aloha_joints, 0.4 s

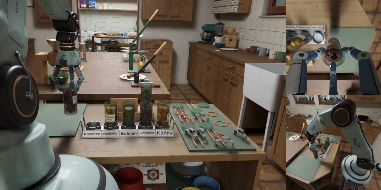R joints 96 27 102 11 52 -73, -60 -497 195, 1 -1 -100, 87 -50 1, 49, tips 0 -32 146, 28 16 146, -29 16 146. Torso joints 268. Base. Camera -261 451 465, -10 -95 -30, -100 9 3
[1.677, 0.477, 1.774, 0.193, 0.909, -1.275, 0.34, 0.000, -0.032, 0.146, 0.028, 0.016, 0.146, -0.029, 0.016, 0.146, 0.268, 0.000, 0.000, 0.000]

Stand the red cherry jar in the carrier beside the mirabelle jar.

[1.836, 0.514, 1.751, 0.174, 0.915, -1.423, 0.23, 0.000, -0.018, 0.141, 0.009, 0.005, 0.138, -0.010, 0.005, 0.139, 0.268, 0.000, 0.000, 0.000]
